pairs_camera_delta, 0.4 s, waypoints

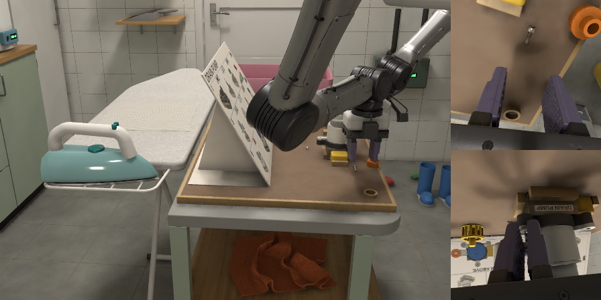R 344 -62 1303, -55 81 19, 23 37 -90, 8. L 325 11 1150, 1 93 37, 100 -1 0, 40. Base. Camera 523, -1 -93 -38

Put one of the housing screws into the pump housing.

R: position x=+3 y=+1 z=+2 rotation rx=+0.0 ry=+0.1 rz=-0.2 grip=-8 | L: position x=+0 y=-1 z=+0 | base forward=+0 left=+0 turn_left=+0.0
